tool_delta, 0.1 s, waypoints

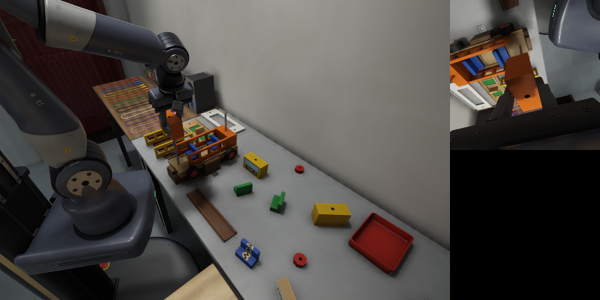R -172 343 594, -20 94 27, -80 0 -60, 39. Base. Camera 594, -1 62 79, 100 2 0

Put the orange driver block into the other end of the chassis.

R501500504500500500491 B500500500
